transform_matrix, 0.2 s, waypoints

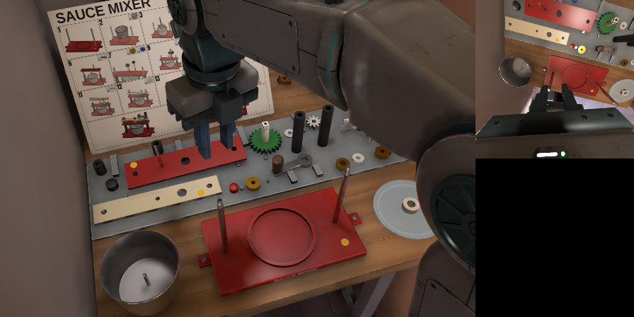R 454 67 1133, -2 6 -100, 16 -98 -6, 27. Camera 60 196 1599, 59 -24 -77, -42 -91 -4
matrix: 0.986 0.164 -0.024 0.454 0.165 -0.985 0.055 0.067 -0.015 -0.058 -0.998 1.133; gripper: 0.027

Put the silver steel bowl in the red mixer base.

matrix: 0.974 0.224 -0.035 0.450 0.226 -0.971 0.079 0.099 -0.016 -0.084 -0.996 1.090
